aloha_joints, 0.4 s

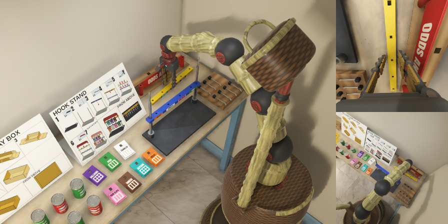R joints -7 30 24 70 -4 55 82, 717 69 41, 2 -5 -100, 96 29 0, 38. Torso joints 59. Base. Camera -422 840 1481, 52 -35 -78, -54 -84 1
[-0.122, 0.523, 0.422, 1.224, -0.068, 0.958, 1.439, 0.29, 0.059, 0.000, 0.000, 0.000]

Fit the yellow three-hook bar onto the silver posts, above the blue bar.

[-0.120, 0.536, 0.437, 1.227, -0.069, 0.926, 1.440, 0.25, 0.059, 0.000, 0.000, 0.000]
